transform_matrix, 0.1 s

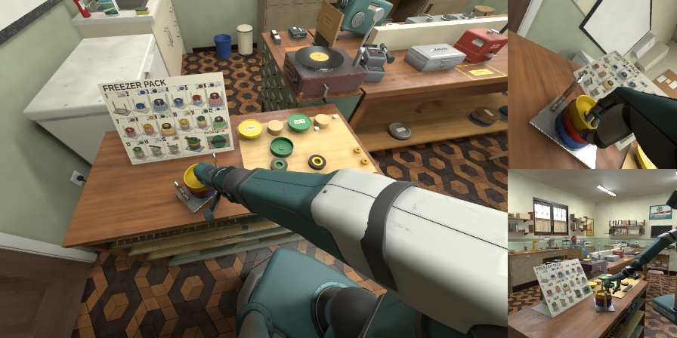R 174 482 913, 6 24 -97, 25 94 24, 15, tips 15 32 124, 21 62 125, 4 62 125. Base. Head 30 56. Camera 2 209 1421, 49 28 -83, 49 -87 0
matrix: -0.965 0.254 0.063 0.174 0.261 0.936 0.236 0.482 0.001 0.244 -0.970 0.913; gripper: 0.015; thumb: 0.015 0.032 0.124; index: 0.021 0.062 0.125; middle: 0.004 0.062 0.125
base: 0.000 0.000 0.000
head: 0.518 0.976

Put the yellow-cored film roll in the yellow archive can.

matrix: -0.965 0.255 0.065 0.174 0.263 0.935 0.237 0.482 -0.001 0.246 -0.969 0.946; gripper: 0.061; thumb: 0.015 0.006 0.124; index: 0.021 0.088 0.125; middle: 0.004 0.087 0.125
